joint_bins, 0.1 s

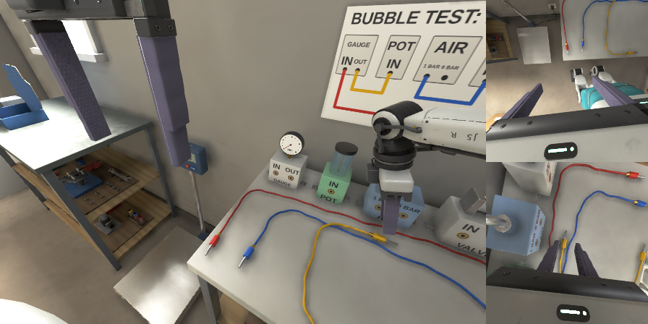R joints 109 7 -125 58 -68 87 -46, 573 -159 80, -3 -30 -95, -100 2 2, 40. L joints -1 137 43 109 -32 101 -135, 282 244 358, 0 0 -100, 0 -100 0, 128. Torso joints 364. Base. Head 25 35. Camera 150 37 470, 74 34 -57, 42 -91 0

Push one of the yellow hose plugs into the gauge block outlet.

128 128 127 128 128 127 133 80 128 128 128 128 128 128 128 255 128 128 128 128 128 128
